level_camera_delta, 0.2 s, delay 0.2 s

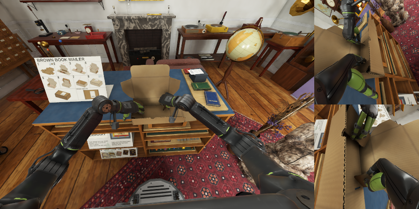R 52 508 469, 7 88 46, -85 -19 49, 0, tips 12 43 121, 16 53 126, 6 45 63, -10 43 56, -22 42 51. L -142 509 384, -6 96 26, -90 6 -43, 96, tips 15 12 123, 21 -106 124, 4 -107 125, -13 -105 122, -28 -104 103. Base. Head -4 47. Camera 1393, 0 73 68, 100 0 0

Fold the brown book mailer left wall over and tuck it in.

R500516498497499499500t509533481i509459472m500500500r500500500l501499501 L497503511493513501496t500490502i500501500m500501500r500500500l500506503 B500500500
